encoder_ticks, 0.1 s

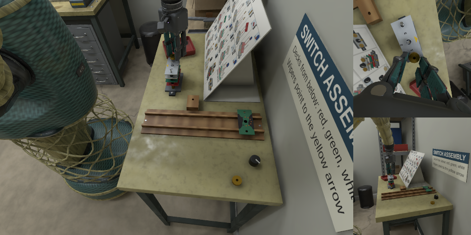R joints 134 20 60 117 -55 -65 27, 563 55 108, -1 0 -100, -77 63 0, 29. Torso joints 427. Camera 642 -551 521, -11 59 -80, 99 7 -8
3573,2276,2732,3381,1423,1313,2354,29,427

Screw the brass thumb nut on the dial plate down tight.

3525,2297,2792,3390,1378,1266,2071,29,426
